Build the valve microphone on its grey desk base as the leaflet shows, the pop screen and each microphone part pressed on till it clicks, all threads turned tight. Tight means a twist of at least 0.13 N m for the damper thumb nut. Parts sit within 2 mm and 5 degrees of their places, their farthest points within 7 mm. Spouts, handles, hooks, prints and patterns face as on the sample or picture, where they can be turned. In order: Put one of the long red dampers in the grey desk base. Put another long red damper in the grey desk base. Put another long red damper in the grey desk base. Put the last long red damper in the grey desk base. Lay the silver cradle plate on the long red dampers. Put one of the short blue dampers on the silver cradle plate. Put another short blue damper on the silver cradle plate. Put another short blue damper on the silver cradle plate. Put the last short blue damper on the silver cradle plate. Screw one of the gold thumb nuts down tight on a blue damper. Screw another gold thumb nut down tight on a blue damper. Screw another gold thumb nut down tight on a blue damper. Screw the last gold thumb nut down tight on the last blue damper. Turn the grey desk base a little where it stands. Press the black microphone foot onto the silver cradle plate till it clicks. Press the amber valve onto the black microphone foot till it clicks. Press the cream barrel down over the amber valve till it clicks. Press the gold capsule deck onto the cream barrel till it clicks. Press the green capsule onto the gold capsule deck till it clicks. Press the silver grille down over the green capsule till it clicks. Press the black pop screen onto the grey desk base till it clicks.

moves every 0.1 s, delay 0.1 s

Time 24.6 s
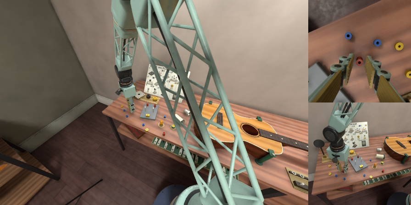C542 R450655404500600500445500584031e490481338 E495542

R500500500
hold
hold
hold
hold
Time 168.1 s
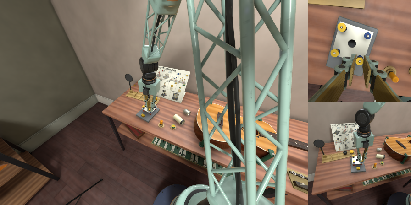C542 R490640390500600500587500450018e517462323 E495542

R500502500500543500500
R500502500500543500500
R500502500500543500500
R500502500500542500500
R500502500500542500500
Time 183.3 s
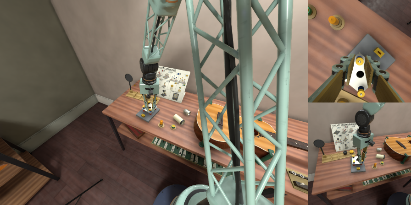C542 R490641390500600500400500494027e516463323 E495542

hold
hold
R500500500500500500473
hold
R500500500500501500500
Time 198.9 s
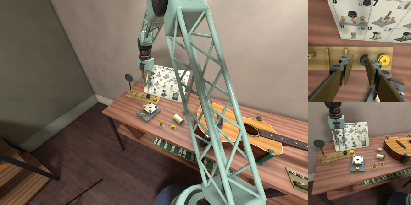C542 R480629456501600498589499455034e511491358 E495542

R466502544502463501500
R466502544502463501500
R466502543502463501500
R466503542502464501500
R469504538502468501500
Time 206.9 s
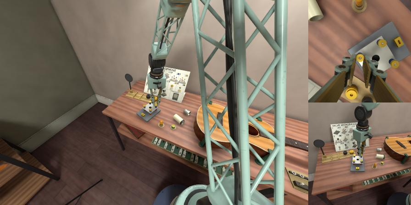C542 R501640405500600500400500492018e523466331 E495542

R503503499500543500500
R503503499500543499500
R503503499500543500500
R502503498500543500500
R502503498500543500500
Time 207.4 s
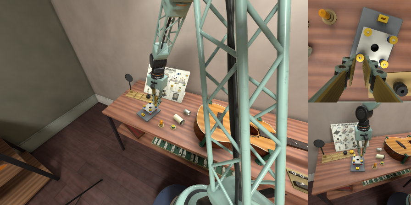C542 R503640404499600500422499563018e524465330 E495542

R501503497500542500500
R501503497500543500500
R501503497499543500500
R500503497500543500500
R500503497500543500500
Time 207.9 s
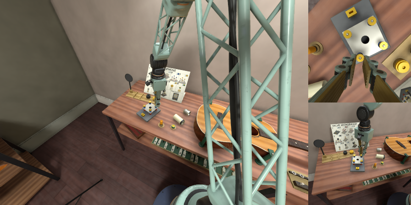C542 R504640403500600500488500599018e524465329 E495542

R499503497499543500500
R499503497500543500500
R498503497500543500500
R498503497499543500500
R498503498499543500500
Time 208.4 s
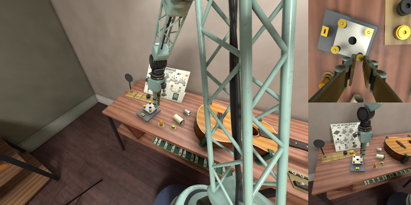C542 R503640401500600501561499579018e524464328 E495542

R498503498500542501500
R497503498500541500500
R497503499499541500500
R497503499499542501500
R497503500500543501500
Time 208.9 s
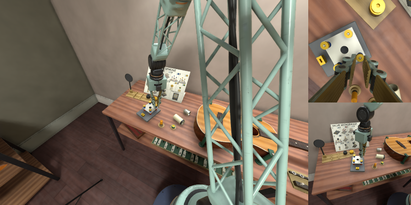C542 R502640400500600500599500516018e523464328 E495542

R497503500500543501500
R497503501500543501500
R497503502500543501500
R497503502500542501500
R498503502500542501500
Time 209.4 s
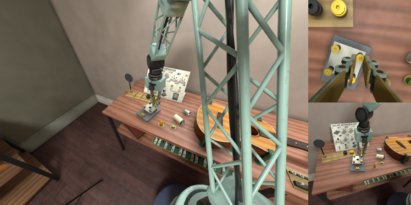C542 R500640400501600500577500437018e521465328 E495542

R498503503500543501500
R499503503500543501500
R499503503500543500500
R500503503501543501500
R500503503501543501500
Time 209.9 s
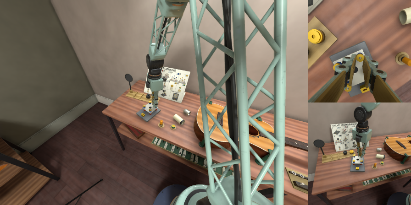C542 R499640402501600499519499402018e521465329 E495542

R501503503500543500500
R501503504500543500500
R502503503501543500500
R502502503501543500500
R502502503501543500500
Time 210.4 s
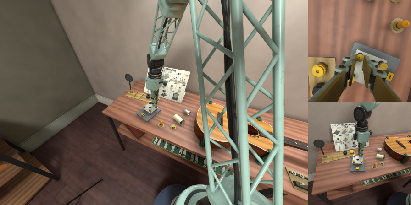C542 R500640403500600499445500417018e522466330 E495542

R503502502501543500500
R502502502501533500500
R501502501501517500500
hold
hold
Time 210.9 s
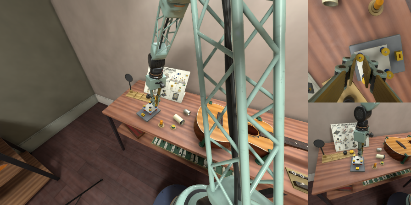C542 R500640404499600500410499457018e522466331 E495542

R500502500500500499510
R500502500500500499509
hold
R500502500
hold
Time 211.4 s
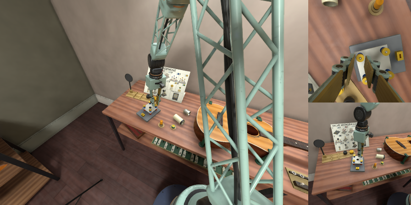C542 R501640404500600499410500457027e522466331 E495542

hold
R500500499
R502500496
R504500493500497500500
R504500494500483500500
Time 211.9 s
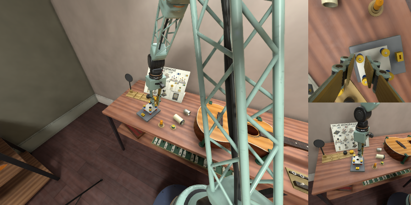C542 R501641403500600499410500456027e522466331 E495542

R502500498500467500500
R500500500500459500500
R500500500500457500500
R500500500500458500500
R500500500500458500500
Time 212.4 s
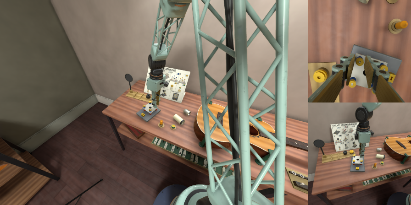C542 R502641402500600500453500412027e523465330 E495542

R500500500500458500500
R500500500500457500500
R500500500500458500500
R500500500500458500500
R500500500500458500500
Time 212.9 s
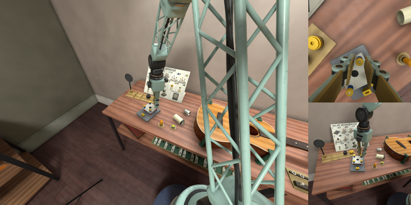C542 R502641402500600500527500404027e522465330 E495542

R500500500500458500500
R500500500500458500500
R500500500500458500500
R500500500500458500500
R500500500500458500500
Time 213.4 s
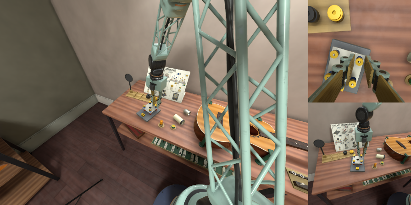C542 R502641402500600500590500457027e523465330 E495542

R500500500500458500500
R500500500500457499500
R500500500500458499500
R500500500500458500500
R500500500500458500500
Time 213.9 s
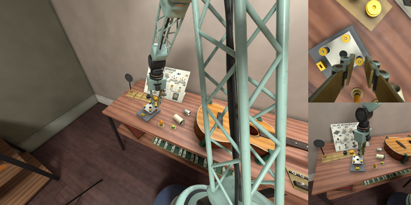C542 R502641402500600500597500524027e523465330 E495542

R500500500500458500500
R499500500500457500500
R500500500500458500500
R500500500500458500500
R500500500500458500500
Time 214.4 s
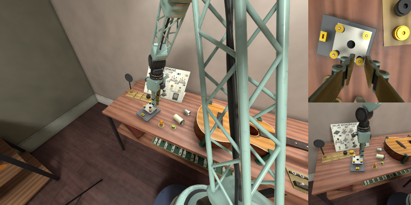C542 R502641402500600500552500585027e523465330 E495542

R500500500500458500500
R500500500500458500500
R500500500500458500500
R500500500500458500500
R500500500500458500500
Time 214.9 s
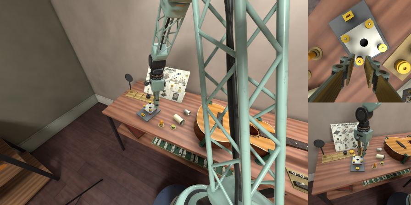C542 R502641402500600500478500598027e523465330 E495542

R500500500500457500500
R500500500500457500500
R500500500500458500500
R500500500500458500500
R500500500500458500500
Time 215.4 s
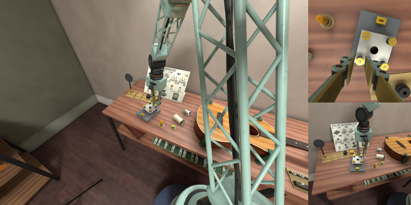C542 R502641402500600500416500554027e523465330 E495542

R500500500500458500500
R500500500500458500500
R500500500500469500500
R500500500500485500500
hold
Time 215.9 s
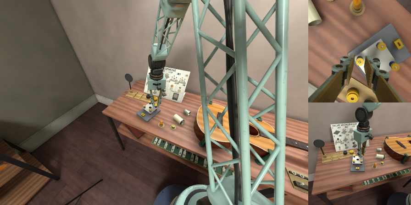C542 R502641402500600500400500491027e522465330 E495542

hold
R500500500500501500473
hold
hold
R500500500500501500500
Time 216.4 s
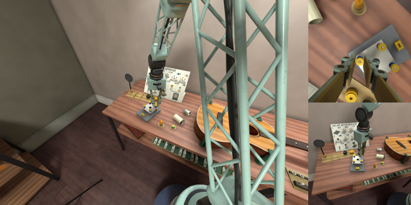C542 R502641402500600500400500490020e522465330 E495542

R500500500500504500500
R500500500500518500500
R500500500500533500500
R501500500500540500500
R501500500500542500500
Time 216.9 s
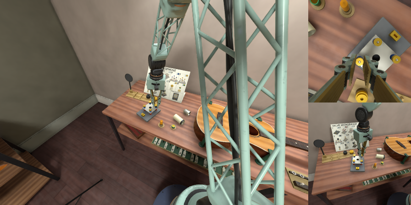C542 R502641402500600500403500523018e522465330 E495542

R501500500500542500500
R501500500500542500500
R501500500500542500500
R501500500500542500500
R501500500500542500500
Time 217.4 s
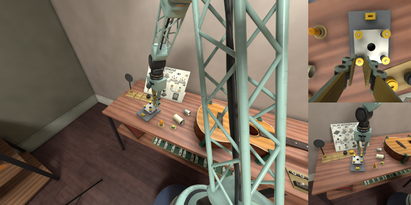C542 R502641402500600500452500588018e523465330 E495542

R501500500500542500500
R501500500500542500500
R501500500500542500500
R501500500500542500500
R501500500500542499500
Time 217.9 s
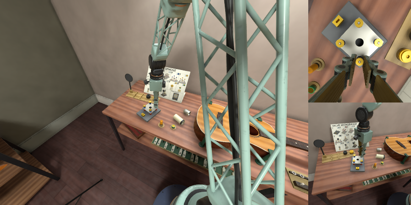C542 R502641402500600500520500598018e523465330 E495542

R501500500500542499500
R501500499500542500500
R501500499500543500500
R501500499500542499500
R500500500500542500500
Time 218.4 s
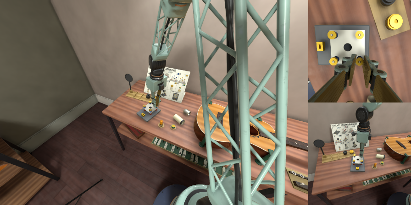C542 R502641402500600500583500556018e523465330 E495542

R500500499500542500500
R500500499500542499500
R500500499500542500500
R500500499500542500500
R500500499499542500500
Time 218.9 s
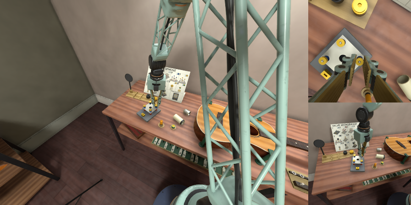C542 R502641402500600500599500483018e523465329 E495542

R500500500499542500500
R499500500500542500500
R499500500500542500500
R499500500499542500500
R499500500500542500500
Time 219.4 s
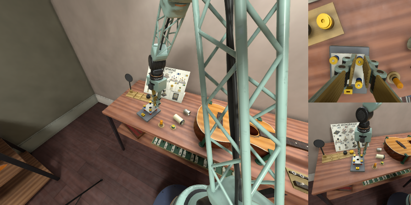C542 R502641402500600500559500419018e523465329 E495542

R499500500500542500500
R499500500499542500500
R499500500500542500500
R499500501500542500500
R499500501500542500500
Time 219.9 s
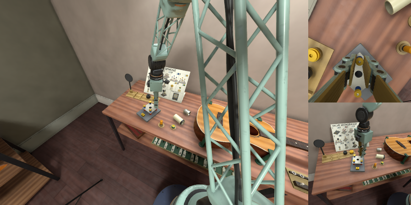C542 R502641402500600500486500401018e522465329 E495542

R500500501500542500500
R500500501500542501500
R500500501500543501500
R500500501500542500500
R499500501500531500500
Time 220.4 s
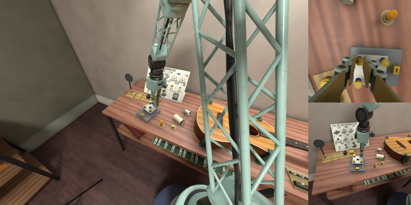C542 R502641402500600500421500439018e522465330 E495542

R500500501500515501500
hold
R500500501
R500500501500500500510
R500500501500500500508
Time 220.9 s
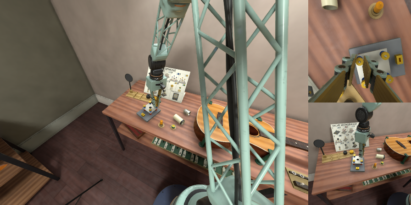C542 R502641402500600500410500456018e522465330 E495542

R500500500500499501500
R500500500
hold
R500500500500489500500
R500500499500472500500
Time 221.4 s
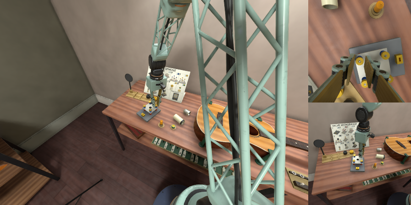C542 R502641402500600500411500455027e523465330 E495542

R500500500500461500500
R500500500500458500500
R500500500500457500500
R500500499500457500500
R500500500500458500500
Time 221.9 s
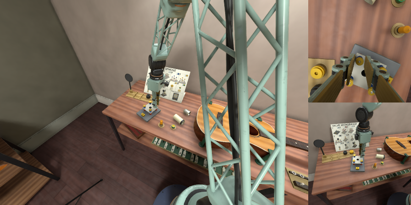C542 R502641402500600500462500408027e523465330 E495542

R500500500500458500500
R500500500500458500500
R500500499500458500500
R500500500500458500500
R500500500500458500500
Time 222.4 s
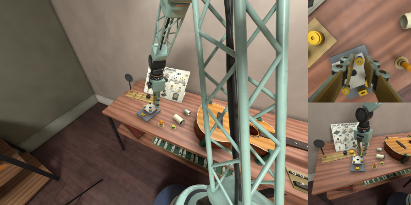C542 R502641402500600500537500407027e523465330 E495542

R500500500500458500500
R500500500500457500500
R500500500500458500500
R501500500500458500500
R501500500500458500500
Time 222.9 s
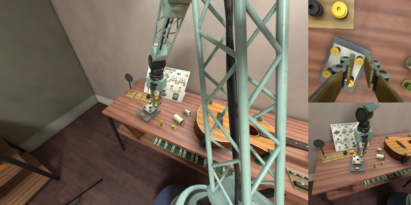C542 R502641402500600500591500459027e523465330 E495542

R500500500500458500500
R500500500500458500500
R500500500500458500500
R500500500500458500500
R500500500500458500500
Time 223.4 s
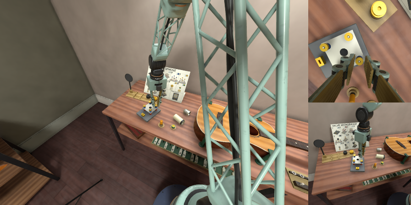C542 R502641402500600500594500535027e523465330 E495542

R500500501500458500500
R500500501500458500500
R500500500500457500500
R500500500500457500500
R500500500501458500500
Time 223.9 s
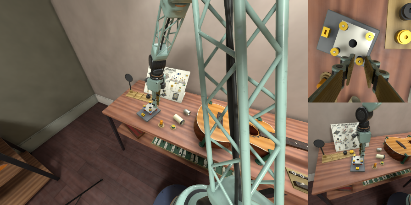C542 R502641402500600500543500590027e523465330 E495542

R500500500501458500500
R500500500500458500500
R500500501500458500500
R500500500500458500500
R500499499500458500500
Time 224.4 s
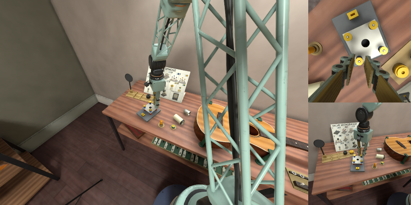C542 R502641402500600500468500595027e523465330 E495542

R499500500500458500500
R500500500500458500500
R500500500500458500500
R500500500500457500500
R500500500500457500500
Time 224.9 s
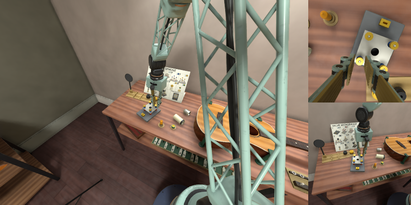C542 R502641402500600500411500546027e523465330 E495542

R500500500500458500500
R500500500500463500500
R499500500500478500500
hold
R500500500
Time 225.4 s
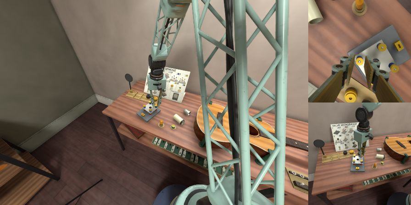C542 R502641402500600500401500489027e523465330 E495542

hold
R500500500500501500473
hold
hold
hold
R500500500500506500500
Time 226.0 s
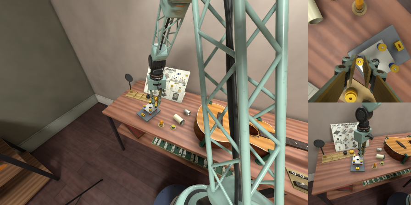C542 R502641402500600500401500490018e523465330 E495542

R500500500500521500500
R500500500500535500500
R500500500500541500500
R500500500500542500500
R500500501500542500500
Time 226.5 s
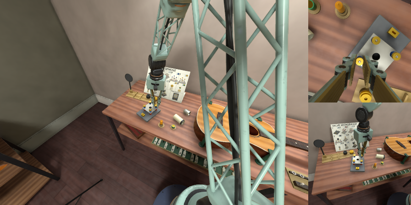C542 R502641402500600500405500532017e523465330 E495542

R500500501500542500500
R501500501500543500500
R501500500500543500500
R501500500500542500500
R501500500500542500500
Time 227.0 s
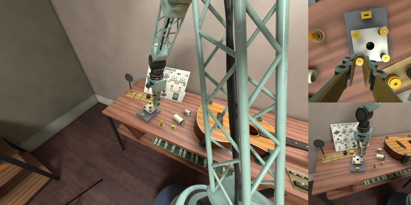C542 R502641402500600500454500589017e523465330 E495542

R501500500500542500500
R501500500500543500500
R501500500500542500500
R501500500500542500500
R501500500500542500500
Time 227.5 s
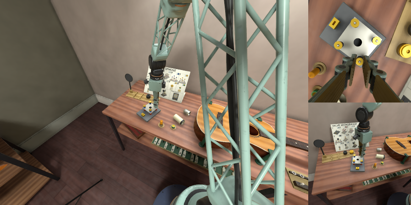C542 R502641402500600500529500596017e523465330 E495542

R501500500500542500500
R501500500500542500500
R501500500500543500500
R500500500500542500500
R500500499500542500500
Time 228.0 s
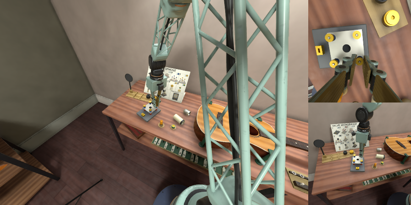C542 R502641402500600500588500548017e523465330 E495542

R500500499500542500500
R501500499500542500500
R500500499500542500500
R500500499500542500500
R500500500500543500500
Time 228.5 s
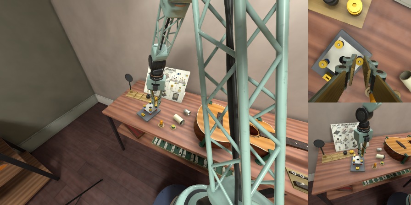C542 R502641402500600500596500473017e522465330 E495542

R500500500500542500500
R500500500500542500500
R500500500500542500500
R500500500500543500500
R499500500500542500500
